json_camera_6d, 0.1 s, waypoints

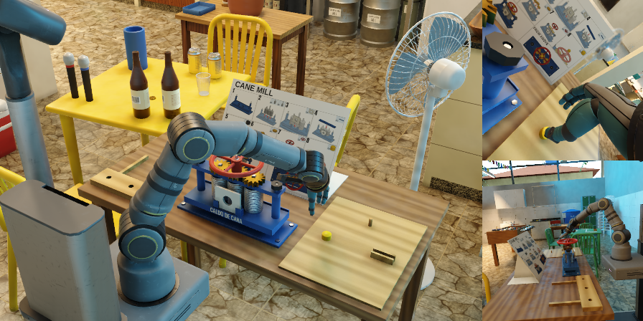R 203 121 1490, 1 85 52, 47 -46 75, 48, tips 13 9 104, 18 69 105, 4 70 105. Base. Camera 985, 0 -85 -52
{"arm": {"position": [0.203, 0.121, 1.490], "rotation": [-0.882, -0.240, 0.404, 0.470, -0.461, 0.752], "gripper": 0.048, "thumb": [0.013, 0.009, 0.104], "index": [0.018, 0.069, 0.105], "middle": [0.004, 0.070, 0.105]}, "base": [0.000, 0.000, 0.000]}

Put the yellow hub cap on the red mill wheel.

{"arm": {"position": [0.224, 0.156, 1.502], "rotation": [-0.878, -0.240, 0.413, 0.478, -0.461, 0.748], "gripper": 0.048, "thumb": [0.012, 0.009, 0.104], "index": [0.018, 0.070, 0.105], "middle": [0.003, 0.070, 0.105]}, "base": [0.000, 0.000, 0.000]}
